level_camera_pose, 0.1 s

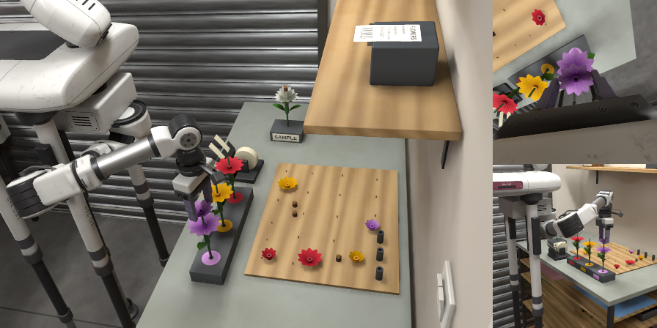R -193 771 872, 0 100 0, -47 0 -88, 61. Base. Camera 997, -6 60 80, 99 10 0
R452693468500600500453500412061 B500500500

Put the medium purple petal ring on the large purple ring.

R452694468500600500453500412058
